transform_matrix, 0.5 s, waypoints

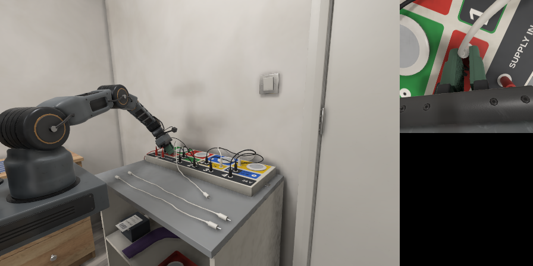R 655 177 842, 28 -46 -84, -86 -50 -1, 12. Base. Camera -15 -639 1140, 74 65 -18, 66 -75 -3
matrix: 0.422 -0.864 0.276 0.655 -0.729 -0.504 -0.463 0.177 0.539 -0.006 -0.842 0.842; gripper: 0.012
base: 0.000 0.000 0.000

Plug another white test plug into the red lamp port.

matrix: 0.422 -0.864 0.274 0.655 -0.729 -0.503 -0.464 0.178 0.539 -0.003 -0.843 0.843; gripper: 0.022
base: 0.000 0.000 -0.001
